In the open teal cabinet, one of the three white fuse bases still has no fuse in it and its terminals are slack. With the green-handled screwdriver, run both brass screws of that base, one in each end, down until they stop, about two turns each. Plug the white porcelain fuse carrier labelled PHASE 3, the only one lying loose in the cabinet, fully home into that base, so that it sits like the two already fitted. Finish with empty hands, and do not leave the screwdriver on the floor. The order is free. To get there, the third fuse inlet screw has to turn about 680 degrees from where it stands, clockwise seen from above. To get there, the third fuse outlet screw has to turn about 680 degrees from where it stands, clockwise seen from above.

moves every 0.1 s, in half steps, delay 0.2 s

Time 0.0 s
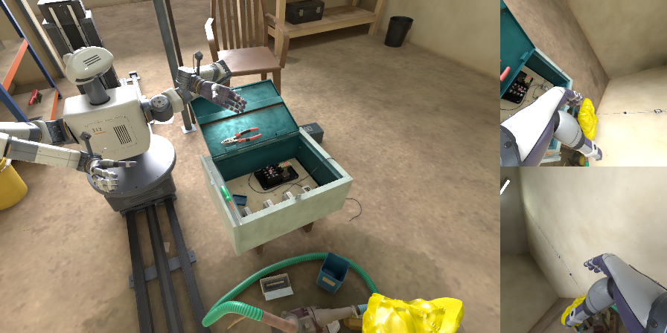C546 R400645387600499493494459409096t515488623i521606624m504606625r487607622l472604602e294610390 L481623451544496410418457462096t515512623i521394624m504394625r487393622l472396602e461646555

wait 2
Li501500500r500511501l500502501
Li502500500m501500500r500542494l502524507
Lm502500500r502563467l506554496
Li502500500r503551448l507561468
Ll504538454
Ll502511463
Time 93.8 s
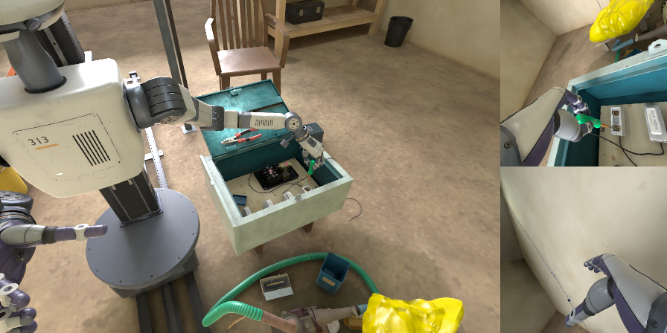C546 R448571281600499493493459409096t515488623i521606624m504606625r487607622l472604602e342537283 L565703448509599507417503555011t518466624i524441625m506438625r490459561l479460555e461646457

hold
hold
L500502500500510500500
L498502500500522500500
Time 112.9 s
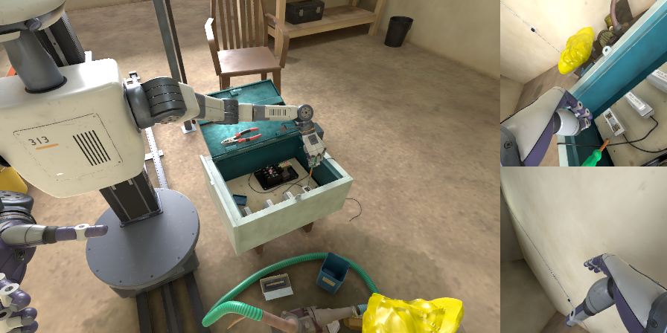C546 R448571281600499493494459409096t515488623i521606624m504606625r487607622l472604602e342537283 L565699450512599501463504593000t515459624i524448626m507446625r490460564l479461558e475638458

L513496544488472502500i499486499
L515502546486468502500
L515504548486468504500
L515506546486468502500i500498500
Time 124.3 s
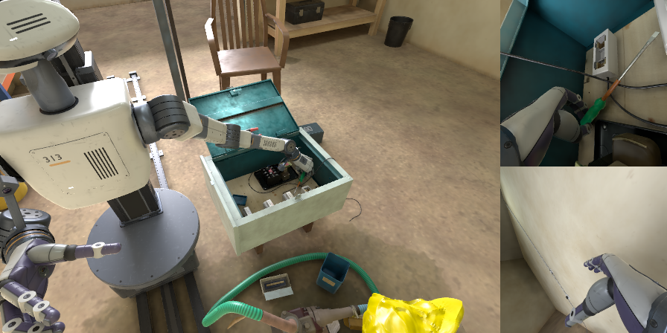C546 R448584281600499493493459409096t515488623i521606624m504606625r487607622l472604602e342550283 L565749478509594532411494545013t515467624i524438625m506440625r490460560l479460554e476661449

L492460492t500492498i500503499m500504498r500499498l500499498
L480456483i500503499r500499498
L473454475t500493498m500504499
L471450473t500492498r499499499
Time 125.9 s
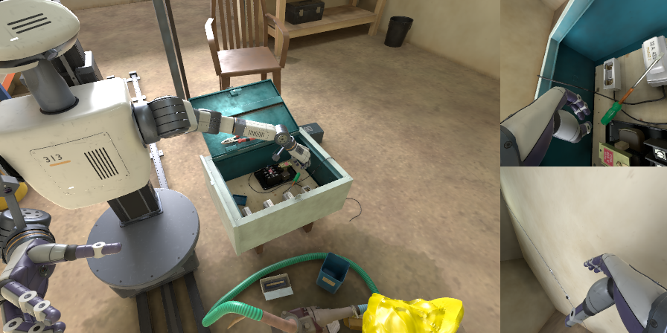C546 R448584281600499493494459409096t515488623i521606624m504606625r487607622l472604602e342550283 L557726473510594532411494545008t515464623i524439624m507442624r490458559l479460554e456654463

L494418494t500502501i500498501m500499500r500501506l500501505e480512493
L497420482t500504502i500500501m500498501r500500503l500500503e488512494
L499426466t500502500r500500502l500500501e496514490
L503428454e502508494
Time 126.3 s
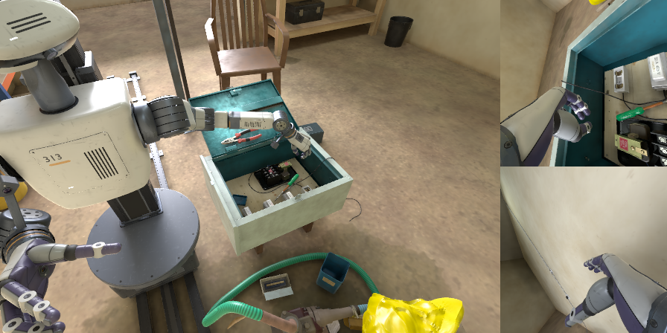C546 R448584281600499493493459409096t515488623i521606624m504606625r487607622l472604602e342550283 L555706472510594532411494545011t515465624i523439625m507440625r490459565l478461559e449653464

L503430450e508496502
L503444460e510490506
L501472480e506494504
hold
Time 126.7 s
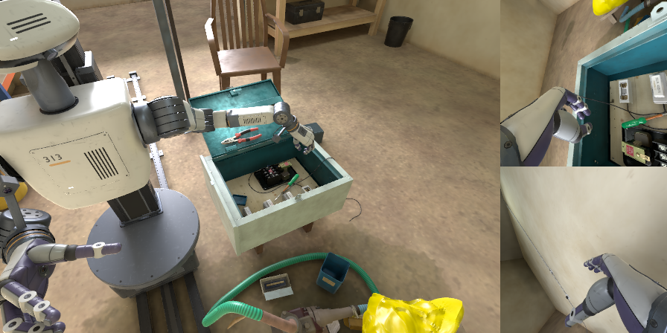C546 R448584281600499493493459409096t515488623i521606624m504606625r487607622l472604602e342550283 L556692462510594532411494545012t515467624i524440626m507440626r490459566l478461559e450653464

hold
hold
L498510510494504512500t500508501i500491500m500491500e518502497
L497520518487506526500t500509501e538502493
L497526520483508532500t500508500m500492500e552492498
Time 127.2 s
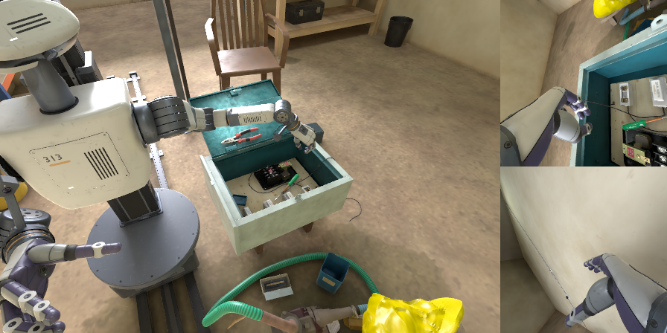C546 R448584281600499493493459409096t515488623i521606624m504606625r487607622l472604602e342550283 L556691462509595531411493545013t515467624i524439626m507439626r490459566l478461559e451653464

L497526520483508532500
L497524522483510532500
L497524520483510532500
L497526520483508532500
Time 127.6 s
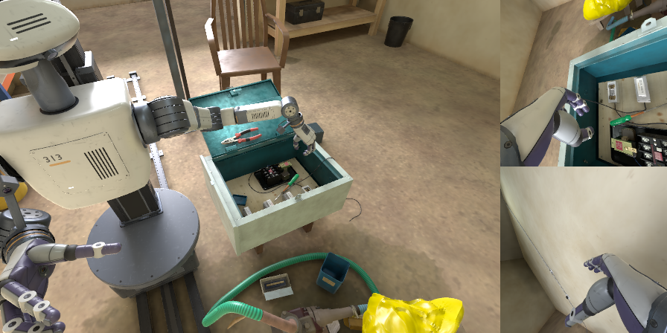C546 R448584281600499493493459409096t515488623i521606624m504606625r487607622l472604602e342550283 L554697466489597520417480552030t515476624i524431626m507430626r490459566l478461559e462650464

L497524520483508530500
L498514512489504520500
hold
hold
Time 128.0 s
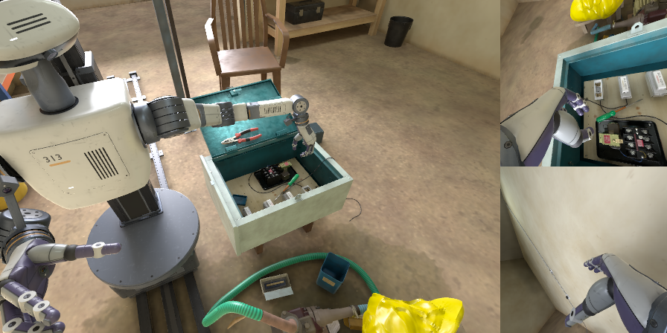C546 R448584281600499493494459409096t515488623i521606624m504606625r487607622l472604602e342550283 L553702469469595509426470560031t515476624i524431626m507430626r490459566l478461559e474645463

hold
R500502500 L502502502
R500512500e500510500 L500512502e502510500
R500526500e500526500 L500526500e500526500
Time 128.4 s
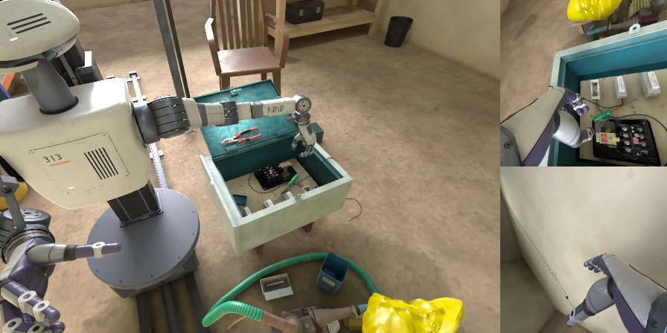C546 R448584281600499493493459409096t515488623i521606624m504606625r487607622l472604602e342550283 L553702470468594509426469560031t515476624i524431626m507430626r490459566l478461559e474645463

R500540500e500540500 L500540498e500540500
R500542500e500544500 L500542498e500544500
R500534500e498536502 L500534500e500538500
R500518500e498520502 L500518500e500522500
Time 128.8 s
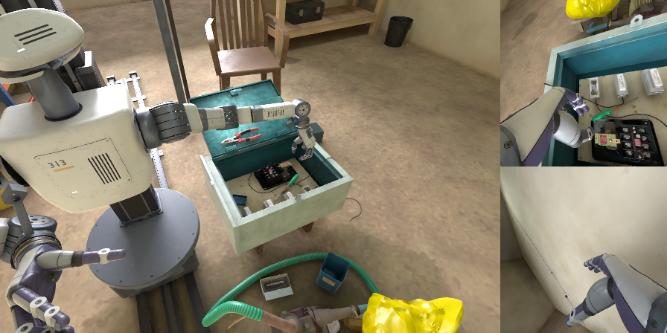C546 R448591281600499493493459409096t515488623i521606624m504606625r487607622l472604602e342557283 L553709469468594509426469560031t515476624i524431626m507430626r490459566l478461559e474652463

hold
R500500500
hold
hold
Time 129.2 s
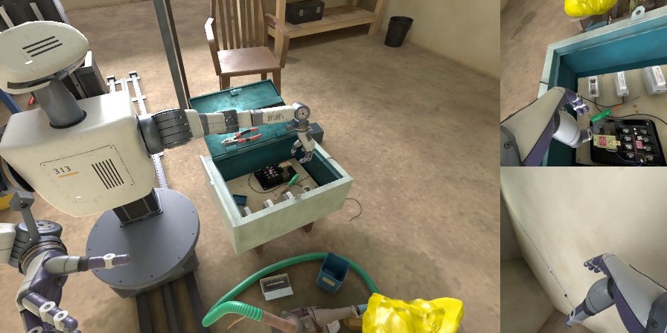C546 R448594281600499493493459409096t515488623i521606624m504606625r487607622l472604602e342559283 L553711469468594509426469560031t515476624i524431626m507430626r490459566l478461559e474655463

L498524500
L494548500
L492560498
L494558496500502500500
L496556492
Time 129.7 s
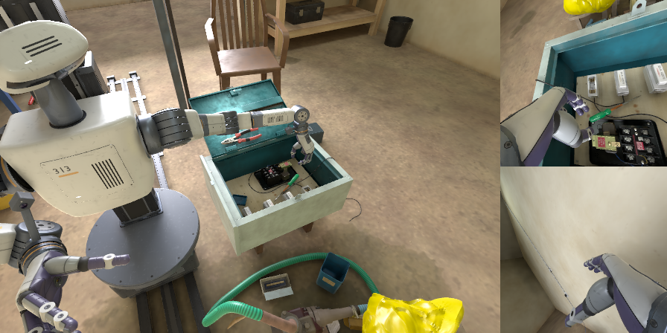C546 R448594281600499493494459409096t515488623i521606624m504606625r487607622l472604602e342559283 L552717469468594509426469560031t515476624i524431626m507430626r490459566l478461559e474657461

L498558492
L498556490
L498554490
L498532494
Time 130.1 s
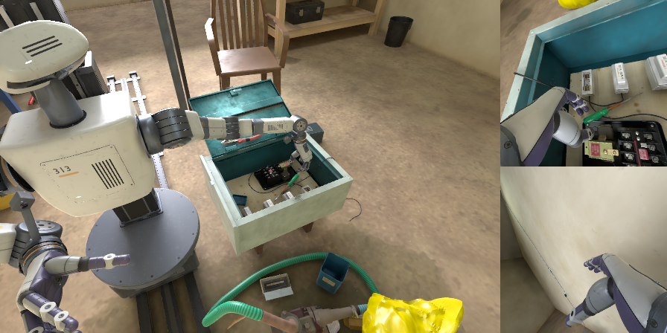C546 R448594281600499493494459409096t515488623i521606624m504606625r487607622l472604602e342559283 L552728468468594509427469560031t515476624i524431626m507430626r490459566l478461559e475660458

L498512498
hold
hold
hold
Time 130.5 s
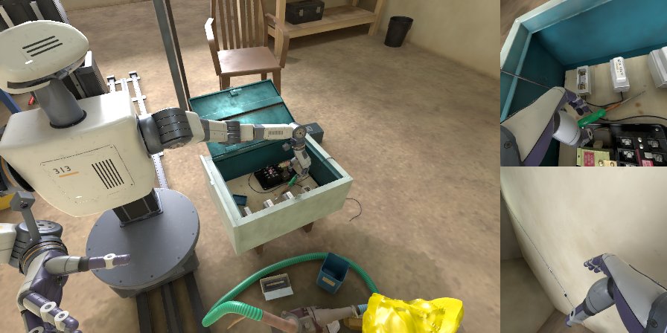C546 R448594281600499493494459409096t515488623i521606624m504606625r487607622l472604602e342559283 L551735467468594509427469560031t515476624i524431626m507430626r490459566l478461559e476663456

L510516498502500498500
L518532499
L522540505502500498500
L518536515
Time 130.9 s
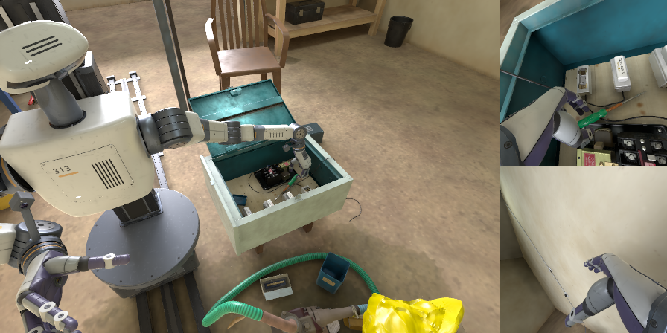C546 R448594281600499493493459409096t515488623i521606624m504606625r487607622l472604602e342559283 L553738467469594510426469560031t515476624i524431626m507430626r490459566l478461559e479663454

L510532516
L502528514
L498524508
L498516506
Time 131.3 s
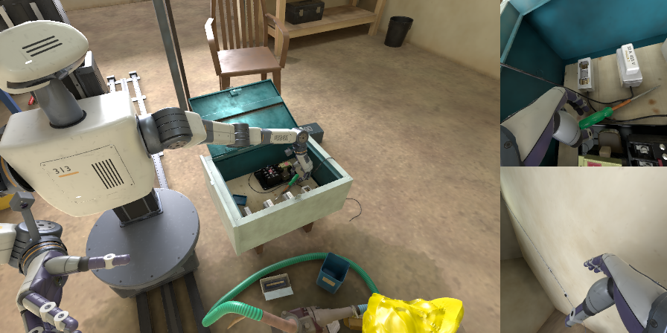C546 R448594281600499493493459409096t515488623i521606624m504606625r487607622l472604602e342559283 L555745469469595510426469560031t515476624i524431626m507430626r490459566l478461559e487662449

L500508502
hold
hold
Lt500495500i500506500m500506500
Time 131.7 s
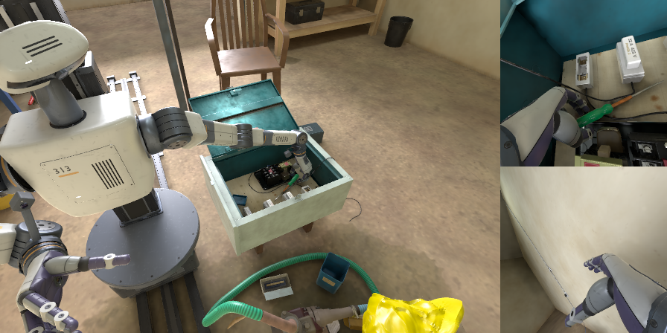C546 R448594281600499493493459409096t515488623i521606624m504606625r487607622l472604602e342559283 L555748470469595510426469560031t515476624i524431626m507430626r490459566l478461559e489662448

hold
Lt500495500i500506500m500506500
Lt500496500i500505499m500505499
Lt500496500i500503500m500504500
Lt500499500i500501500
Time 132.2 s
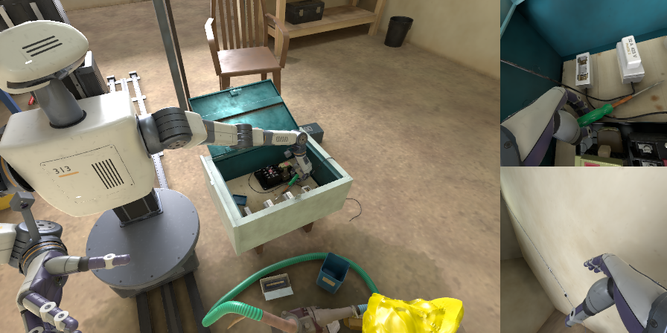C546 R448594281600499493493459409096t515488623i521606624m504606625r487607622l472604602e342559283 L555748470469595510426469560019t515471624i524437626m507437625r490459566l478461559e489662448

Lt501497499i500503499m499501499r500500499
Lt501494498i499505498m499502498r500500497l501500497
hold
Lt501493498m500503499r500500497
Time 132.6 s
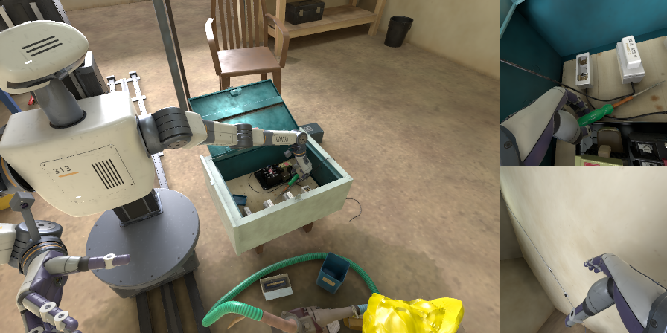C546 R448594281600499493493459409096t515488623i521606624m504606625r487607622l472604602e342559283 L555748470469595510426469560017t515470624i524438625m506439625r490459566l478461559e489662448

Lr500500497l500500498
Ll500500498
L500500500t500494499r500500497l500499498
hold
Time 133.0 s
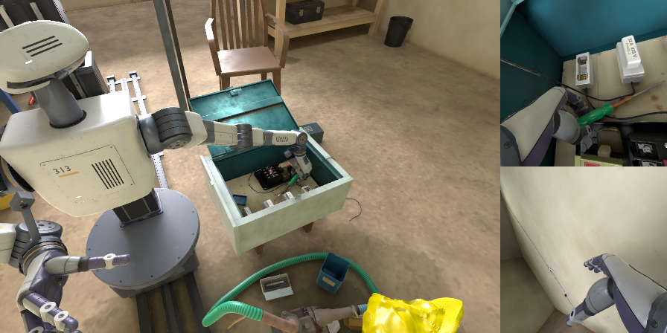C546 R448594281600499493493459409096t515488623i521606624m504606625r487607622l472604602e342559283 L555748470469595510426469560015t515469624i523439625m506440625r490460561l479461555e488662448

L500492500500498500500m500502500r500499497l500499498
L500484498500496500500
L498474496500494500500
L498466492498494498500
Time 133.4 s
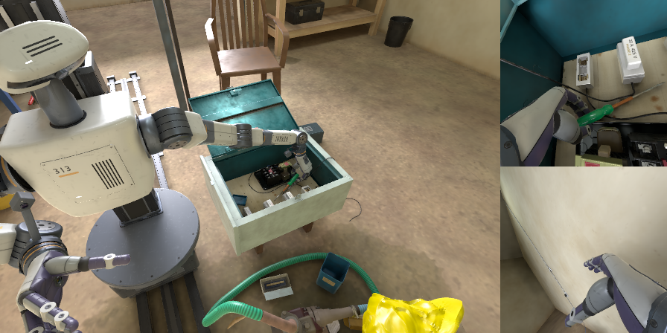C546 R448594281600499493494459409096t515488623i521606624m504606625r487607622l472604602e342559283 L555746470469595510425469559015t514470624i523439625m506440625r490459558l478459553e487662449

L494456490496492496500t501493498i500504499r500499499l500499499
L492450488494492494500
L486446486492492494500
L482446483488494492500
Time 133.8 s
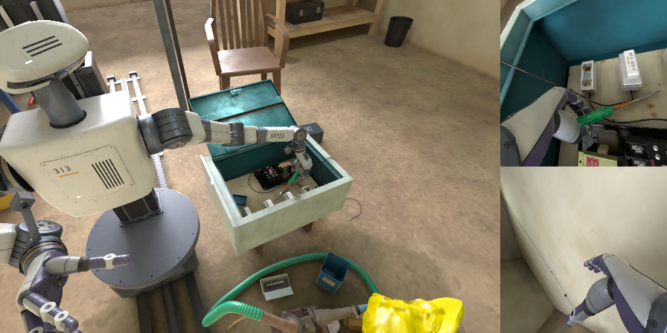C546 R448594281600499493494459409096t515488623i521606624m504606625r487607622l472604602e342559283 L554739468471595507422472556015t514469624i524439625m506440625r490458558l478459552e480663453

L479444481486496490500
L475442475486498490500
L473444471488500490500
L469448469488502490500
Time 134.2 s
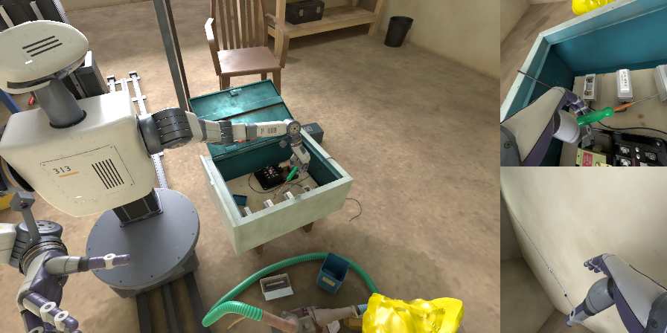C546 R448594281600499493493459409096t515488623i521606624m504606625r487607622l472604602e342559283 L551727464477597499418481555014t514469624i524439625m506440625r490458557l478458552e468665458

L465454467488504492500
L465458463488506494500
L465462463490508494500
L465466461490510494500
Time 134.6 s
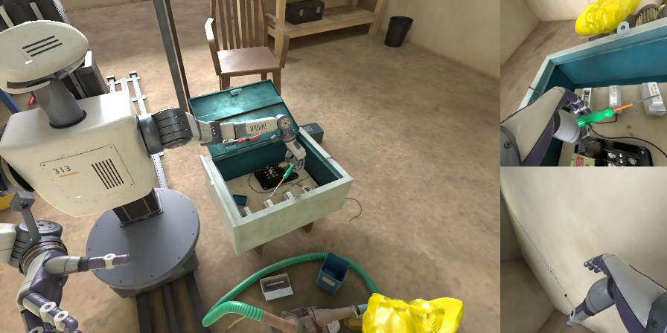C546 R448594281600499493493459409096t515488623i521606624m504606625r487607622l472604602e342559283 L543716456485598491419493558014t514469624i524439625m506440625r490458557l478458552e454667460

L465474463492510496500
L467478465494508498500
L471484469494508500500
L477488473
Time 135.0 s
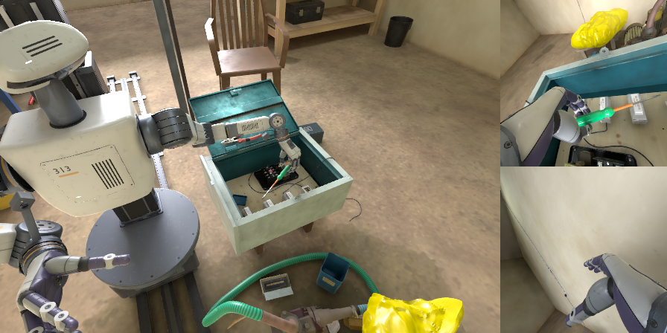C546 R448594281600499493493459409096t515488623i521606624m504606625r487607622l472604602e342559283 L536710448488598487422499563014t514469624i524439625m506440625r490458557l478458552e446669459

L486494484498504500500
hold
L500500498
Lt502494499i499505499m500503499
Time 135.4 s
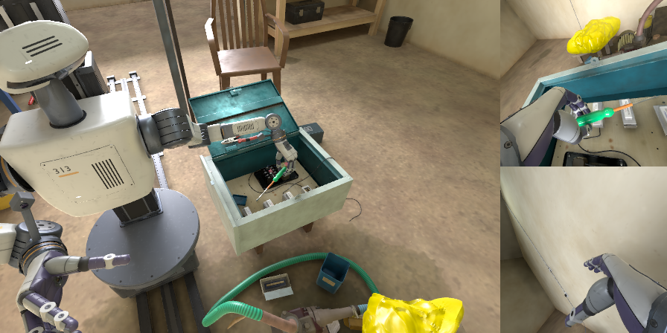C546 R448594281600499493493459409096t515488623i521606624m504606625r487607622l472604602e342559283 L533708444488598486424500565014t514469624i524439625m506440625r490458557l478458552e443669459

L500498500
R500492500e500492500 L500490500e502490502
R500476500e500476500 L500476500e502474502
R500458500e498460500 L500460500e502460502
R500448500e496452504 L500448500e502452502
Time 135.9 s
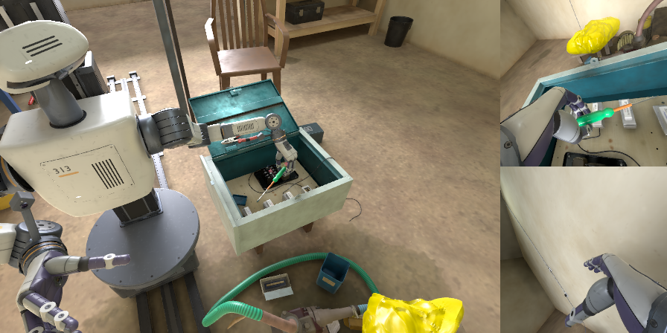C546 R448592281600499494494459409096t515488623i521606624m504606625r487607622l472604602e342557284 L533707444488598486424500565014t515469624i524439626m506441625r490458557l478458552e443667459

R500448500e494452504 L500446500e502454502
R500450500e496454502 L500450500e502456502
R500456500e498456500 L500456500e502456500
R500458500e500456500 L500458500e502456500
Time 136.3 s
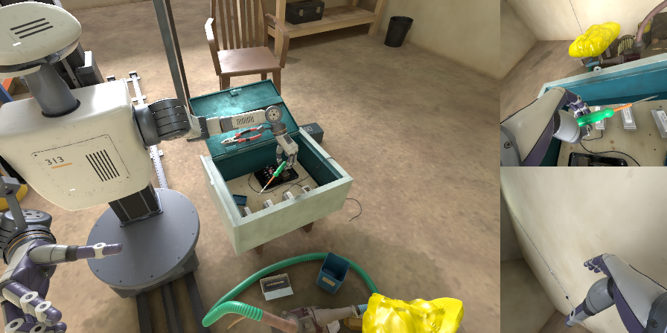C546 R448583281600499494493459409096t515488623i521606624m504606625r487607622l472604602e341550284 L533698444488598486424500565014t515469624i524439626m506441625r490458557l478458552e443660460

R500462500e502458500 L500460500e502458500
R500466500e504462498 L500464500e502460498
R500478500e508472494 L500476500e500468496
hold
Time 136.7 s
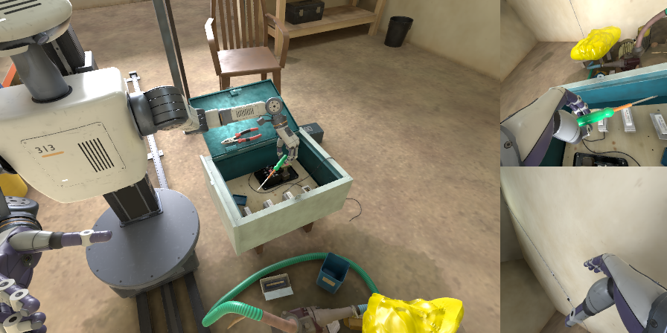C546 R448573281600499494494459409096t515488623i521606624m504606625r487607622l472604602e341539284 L533688444488598486424500565014t515469624i524439626m506441625r490458557l478458552e443649460

L500500500
hold
hold
hold
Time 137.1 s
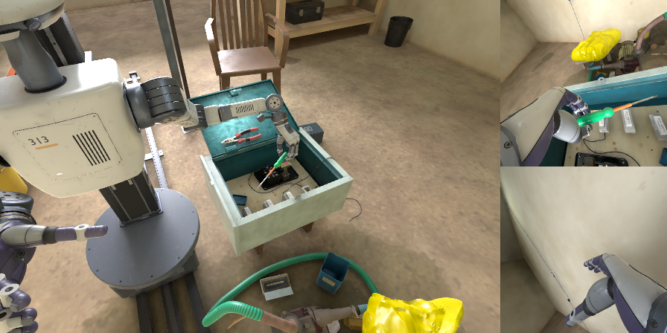C546 R448572281600499493494459409096t515488623i521606624m504606625r487607622l472604602e342537283 L533686444488598486424500565014t515469624i524439626m506441625r490458557l478458552e443647459

L514496502504492496500t502494499m500501500
L526494503508486494500t502496499i499503499m500500499r500500501l501501501
L532492503512482492500r500500502l501501502
L532492501512482490500t501497499i499502499m500499500
